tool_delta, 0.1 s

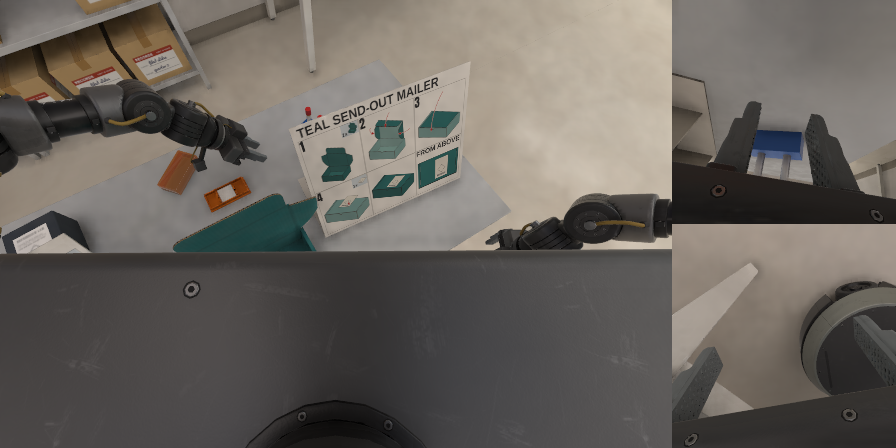R 425 740 163, 0 100 0, 1 0 -100, 110. L -210 642 449, 48 84 26, -49 1 87, 38. Base. Camera 1489, 0 94 35, 100 0 0

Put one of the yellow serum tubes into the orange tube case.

R500500500 L464514520500478501497 B500500500
